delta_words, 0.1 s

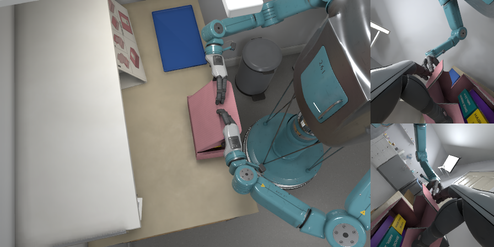R 92 958 478, -10 79 -61, 16 -59 -79, 96, tips 15 -13 123, 21 107 124, 4 106 126. L 109 957 342, -27 79 56, 7 59 -80, 96, tips 15 13 123, 21 -106 124, 4 -106 125. Base. Camera 1135, -2 94 35, 100 2 0

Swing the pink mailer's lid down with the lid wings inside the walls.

R right 15 down 22 away 4 tipnear 1 ccw 3 tipleft 7t501503500i500499500m500499500 L right 17 down 22 tipnear 2 cw 3 tipleft 7t501498501i500501500m500500500 B500500500
